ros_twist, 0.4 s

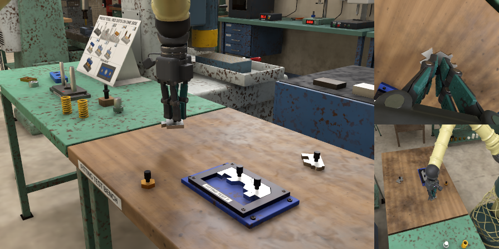R 718 -254 95, 0 0 -100, 100 2 0, 9. Camera 11 -863 406, 73 59 -35, 63 -78 -1

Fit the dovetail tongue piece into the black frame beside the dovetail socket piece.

twist: {linear: {x: -0.057, y: -0.102, z: 0.025}, angular: {x: 0.00, y: 0.00, z: -1.39}}
gripper: {position: 0.000}
